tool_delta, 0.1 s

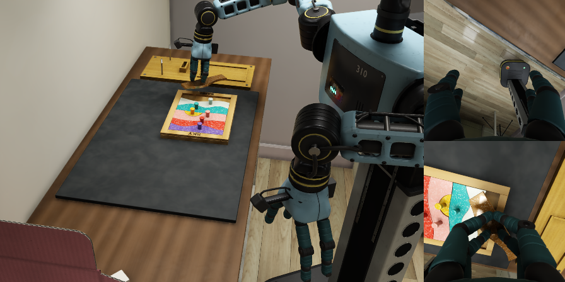R -29 755 1420, -11 99 -2, -10 1 100, 0, tips 19 -8 131, 19 5 131, -19 12 131, -19 -13 131. L 157 594 541, 0 100 0, -34 0 94, 112, tips 19 66 131, 19 -66 131, -19 -66 131, -19 66 131. Base. Camera 858, 1 58 81, 100 -2 0

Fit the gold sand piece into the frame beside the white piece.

R500491501494501559500t500503499i500495497m500494498r500506498 L500500500 B500500500
